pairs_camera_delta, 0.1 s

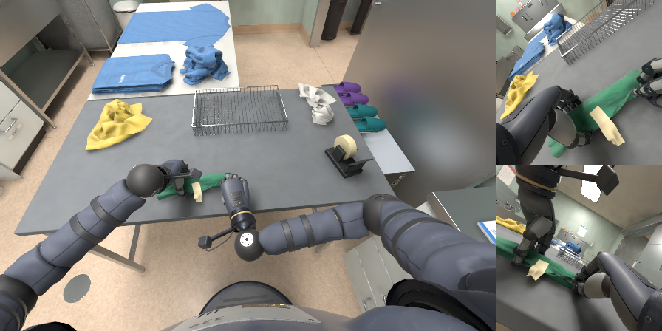R -77 61 660, -28 -14 95, -11 -98 -18, 0, tips 14 40 126, 21 50 125, 4 51 125, -13 47 122, -27 49 109. L -204 59 672, 7 58 81, 10 81 -58, 58, tips 15 -10 125, 21 -83 126, 4 -83 126, -13 -84 122, -27 -84 110. Base. Head -6 54. Camera 1437, 0 -58 -81

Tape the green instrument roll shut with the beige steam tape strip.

R: position x=+0 y=+0 z=+0 rotation rx=-0.1 ry=+0.0 rz=+0.0 thumb thumb_x=+3 thumb_y=+14 thumb_z=-4 index index_x=-1 index_y=-7 index_z=-2 middle middle_x=+0 middle_y=-3 middle_z=-1 little little_x=-1 little_y=+0 little_z=+0 | L: position x=+0 y=-1 z=+1 grip=-19 thumb thumb_x=+0 thumb_y=-11 thumb_z=-1 index index_x=+0 index_y=+11 index_z=-1 middle middle_x=+0 middle_y=+10 middle_z=-1 ring ring_x=+0 ring_y=+12 ring_z=+0 little little_x=+0 little_y=+10 little_z=-1 | base forward=+0 left=+0 turn_left=+0.0 | head pan=-0.2 tilt=+0.0
